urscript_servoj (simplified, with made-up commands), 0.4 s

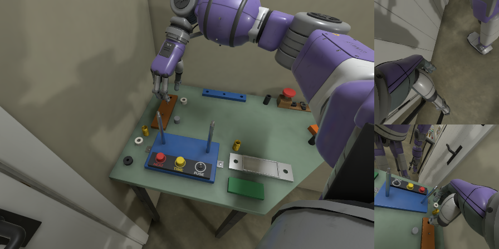R joints 100 61 -70 81 119 -90 -84, 479 -287 975, 0 1 -100, -23 97 1, 40, tips 15 19 124, 24 74 125, 6 75 125, -10 40 66. L joints 2 14 -7 38 -1 -15 10, -34 331 403, -62 17 -76, -78 -7 62, 96, tips 15 12 123, 21 -106 124, 4 -106 125, -13 -107 122. Torso joints 429. Base. Head -42 50. Camera 144 -51 1307, 48 -43 -77, -67 -74 0
right: servoj([1.7396, 1.0612, -1.2217, 1.4134, 2.0744, -1.5755, -1.4580])
right: rq_move(148)
right: set_thumb([0.015, 0.019, 0.124])
right: set_index([0.024, 0.074, 0.125])
right: set_middle([0.006, 0.075, 0.125])
right: set_ring([-0.010, 0.040, 0.066])
left: servoj([0.0302, 0.2401, -0.1158, 0.6616, -0.0179, -0.2667, 0.1674])
left: rq_move(0)
left: set_thumb([0.015, 0.012, 0.123])
left: set_index([0.021, -0.106, 0.124])
left: set_middle([0.004, -0.106, 0.125])
left: set_ring([-0.013, -0.107, 0.122])
set_torso([0.429])
set_base([0.000, 0.000, 0.0000])
set_head([-0.7319, 0.8721])

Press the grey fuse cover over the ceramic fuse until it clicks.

right: servoj([1.6318, 0.8726, -1.2449, 1.0471, 1.9776, -1.5982, -1.7834])
right: set_ring([-0.010, 0.040, 0.065])
left: servoj([0.0302, 0.2402, -0.1157, 0.6612, -0.0179, -0.2658, 0.1675])
